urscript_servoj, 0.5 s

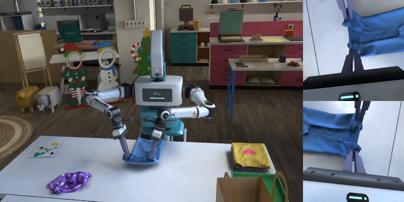R joints 99 38 -99 88 100 -68 -43, 561 -125 864, 18 28 -94, 98 0 19, 8. L joints 87 20 -80 80 85 -79 -32, 561 12 864, 18 -28 -94, -98 0 -19, 6. Torso joints 256. Base. Camera 1928 264 1725, -92 -16 -35, -15 99 -4
servoj([1.7350, 0.6550, -1.7240, 1.5349, 1.7537, -1.1842, -0.7423]) # right
rq_move(240) # right
servoj([1.5106, 0.3536, -1.3895, 1.4019, 1.4779, -1.3801, -0.5638]) # left
rq_move(243) # left
set_torso([0.256])
set_base([0.000, 0.000, 0.0000])

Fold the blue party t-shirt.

servoj([1.8567, 0.7980, -1.7121, 1.8603, 1.6610, -1.1717, -0.5392]) # right
rq_move(242) # right
servoj([1.5961, 0.4593, -1.3851, 1.7238, 1.4347, -1.3919, -0.3516]) # left
rq_move(242) # left
